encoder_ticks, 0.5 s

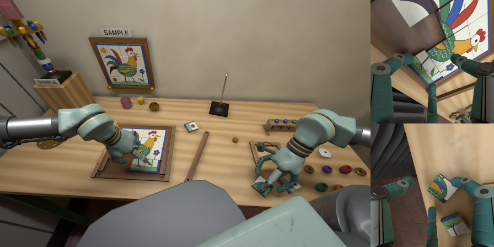R joints 92 105 -112 136 -106 86 -108, 185 -364 56, -14 38 -91, 32 -86 -41, 77, tips 0 -46 147, 41 23 146, -40 23 147. L joints 94 28 -107 115 -121 72 47, 450 38 70, 12 -23 -96, 90 -37 21, 77, tips 0 46 147, 40 -23 147, -41 -24 147. Torso joints 295. Base. Head -21 47. Camera 98 -31 570, 63 -24 -73, -36 -93 0
3099,3238,769,3600,844,3023,818,77,0,-46,147,41,23,146,-40,23,147,3112,2364,836,3360,667,2871,2583,77,0,46,147,40,-23,147,-41,-24,147,295,0,0,2048,1808,2582

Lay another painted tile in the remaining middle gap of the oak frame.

3095,3229,751,3603,838,2998,836,77,0,-46,147,40,23,146,-40,23,147,3101,2365,830,3355,659,2862,2582,77,0,46,146,39,-23,147,-40,-23,147,295,0,0,2048,1809,2582
